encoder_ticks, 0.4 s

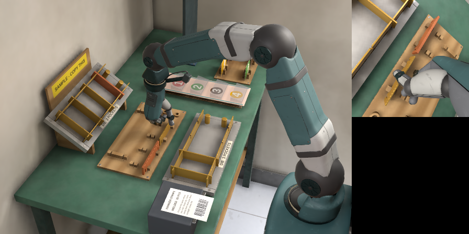R joints 15 23 96 56 -97, 539 -167 64, -2 -61 -79, 18 77 -61, 0, tips 55 61 109, 21 48 121, 5 40 110. Torso joints 458. Camera 114 827 926, 28 -73 -63, -93 -36 0
2222,2313,3139,2681,949,0,55,61,109,21,48,121,5,40,110,458

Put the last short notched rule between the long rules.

2222,2331,3165,2641,950,0,55,61,109,21,48,122,5,40,110,458
